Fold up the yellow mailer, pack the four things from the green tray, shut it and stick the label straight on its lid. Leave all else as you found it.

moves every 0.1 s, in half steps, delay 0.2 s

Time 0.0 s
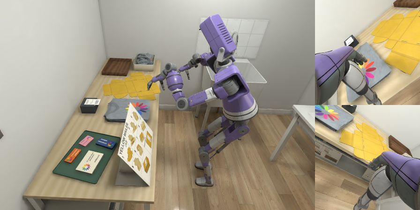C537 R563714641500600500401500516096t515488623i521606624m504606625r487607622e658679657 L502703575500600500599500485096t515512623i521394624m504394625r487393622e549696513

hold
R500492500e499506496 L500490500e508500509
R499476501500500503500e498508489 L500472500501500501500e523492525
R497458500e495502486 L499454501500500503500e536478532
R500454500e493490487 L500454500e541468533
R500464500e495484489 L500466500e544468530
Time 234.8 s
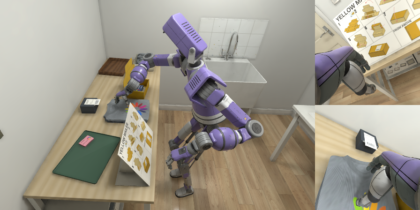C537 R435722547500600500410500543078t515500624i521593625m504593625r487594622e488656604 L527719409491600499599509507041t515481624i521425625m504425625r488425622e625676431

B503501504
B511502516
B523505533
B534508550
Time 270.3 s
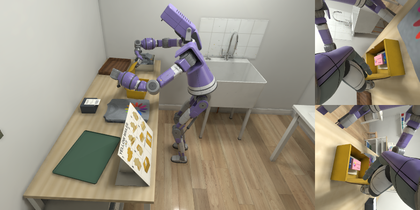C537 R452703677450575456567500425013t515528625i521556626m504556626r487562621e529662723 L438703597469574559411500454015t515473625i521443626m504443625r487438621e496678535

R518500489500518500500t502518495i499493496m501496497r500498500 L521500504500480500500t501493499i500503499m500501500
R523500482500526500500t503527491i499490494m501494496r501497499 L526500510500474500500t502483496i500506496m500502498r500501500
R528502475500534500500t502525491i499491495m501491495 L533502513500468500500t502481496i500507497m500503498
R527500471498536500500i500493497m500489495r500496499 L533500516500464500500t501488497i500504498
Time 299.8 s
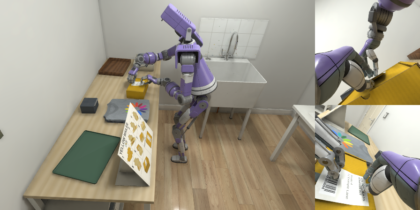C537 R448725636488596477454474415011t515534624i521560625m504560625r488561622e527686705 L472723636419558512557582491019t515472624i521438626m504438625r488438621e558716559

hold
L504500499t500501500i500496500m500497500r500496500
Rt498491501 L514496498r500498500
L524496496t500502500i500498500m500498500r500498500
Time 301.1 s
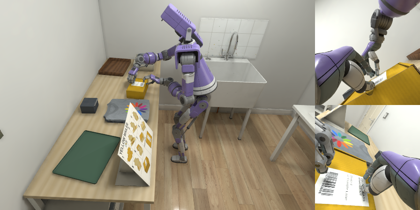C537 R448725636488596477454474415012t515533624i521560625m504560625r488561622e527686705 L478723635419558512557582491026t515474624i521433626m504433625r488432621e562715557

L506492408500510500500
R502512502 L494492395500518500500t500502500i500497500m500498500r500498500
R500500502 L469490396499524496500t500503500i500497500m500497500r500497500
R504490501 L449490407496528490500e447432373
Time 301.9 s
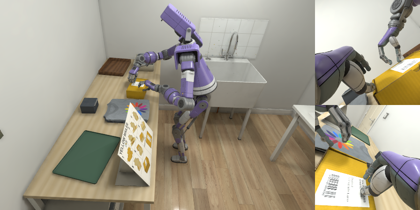C537 R452722636488597477454474415020t513526626i521560625m504560625r488561622e529685708 L468719601430564532558577474036t515479624i521428626m504428625r488427621e550693513

R532522494 L433486443488522480500t500504500i500496500m500496500r500496500e436412450
R512524498 L429484452484520478500t500502500i500498500m500498500r500498500e431412464
R502520500 L428484458484520476500t500504500i500496500m500496500r500496500e426412474
R500508500 L434484461486518478500m500497500r500497500e434420485
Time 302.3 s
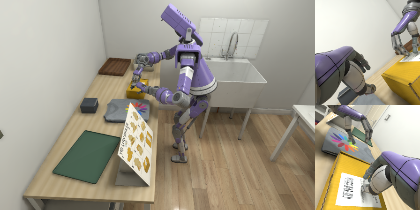C537 R459725635487597477454474415013t515533625i521560625m504560625r488561622e534686710 L455716588445575536562566458044t515483624i521424626m504424625r488423621e537675501

R500498500 L459488473491510485500e460448493
R504488499
R520478497
R539480493 L502500502500500500500
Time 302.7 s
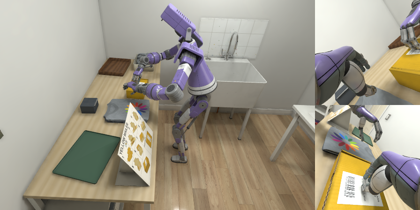C537 R459725635488597477454474415012t515533625i521560625m504560625r488561622e534686711 L446714583456583535565556448049t515485624i521421626m504421625r488420621e528663499

R551494491
R550512493
R532524494
R510526498
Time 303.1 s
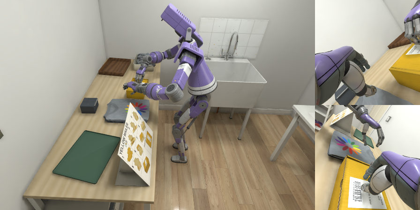C537 R468723633487597477454474415012t515533625i521560625m504560625r488561622e539686714 L446714583456583535565556448049t515485624i521421626m504421625r488420621e528663499

R502518500
R500508500
hold
Rt500499500
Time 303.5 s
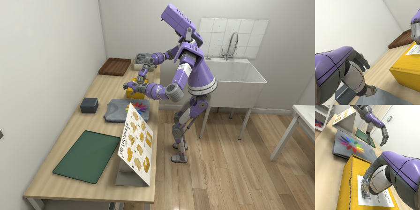C537 R469726633487597477454474415011t515534624i521560625m504560625r488561622e540687714 L446714583456583535565556448049t515485624i521421626m504421625r488420621e528663499

hold
Rt500498500
R500502500t500497500m500501500r500501500
R497474507500502500500
R493446519500504500500t500494501i500503500m500504500r500503500
R485448551498512500500t500495500i500505500m500505500r500505500
R476472585498518500500t500497500i500504500m500503500r500503500
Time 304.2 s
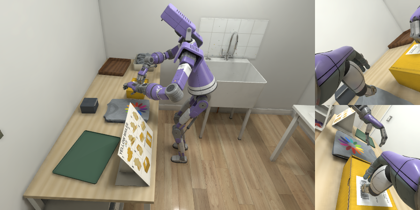C537 R469721635487597478453474416015t515531624i521561625m504561625r488562622e540685716 L446714583456583535565556448049t515485624i521421626m504421625r488420621e528664499

R472488606500522500500t500494500i500507500m500507500r500507500
R470490609500522500500t500498500i500503500m500503500r500503500
R468492609498524502500t500493500i500507500m500507500r500507500
R469492611498524502500t500498500i500502500m500502500r500502500
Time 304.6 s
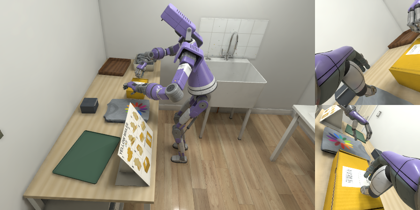C537 R463716655484596479441473424027t515526624i521568625m504568625r488569622e546679724 L446714583456583535565556448049t515485624i521421626m504421625r488420621e528664499

R471492611500524500500t500493500i500507500m500507500r500507500
R471492603500522500500t500491500i500509500m500508500r500508500
R482496562500514500500i500508500m500508500
R494498523
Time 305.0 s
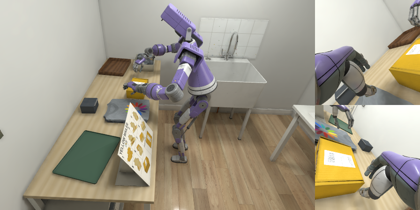C537 R457714677480596481429472435041t515519624i521575625m504575625r487576622e552675729 L446714583456583535565556448049t515485624i521421626m504421625r488420621e528664499

R500500502
Rr500501500
hold
hold
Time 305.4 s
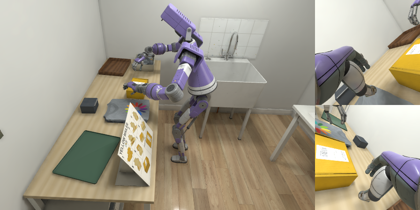C537 R456714680479596482428472437050t515514624i521579625m504580625r487579622e552674729 L446714583456583535565556448049t515485624i521421626m504421625r488420621e528664499

hold
hold
hold
hold
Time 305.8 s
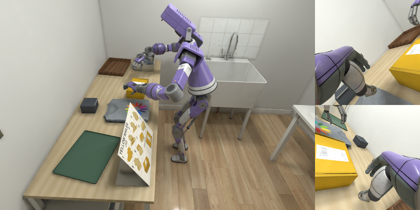C537 R456714680479596482428472436050t515514624i521579625m504580625r487580622e552674729 L446714583456583535565556448049t515485624i521421626m504421625r488420621e528664499

hold
hold
hold
hold
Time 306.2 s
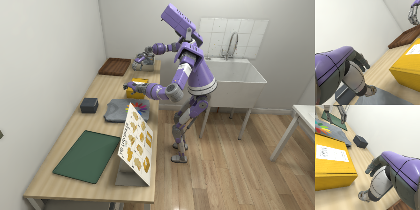C537 R456714680479596482428472436050t515514624i521579625m504580625r487580622e552674729 L446714583456583535565556448049t515485624i521421626m504421625r488420621e528664499

done
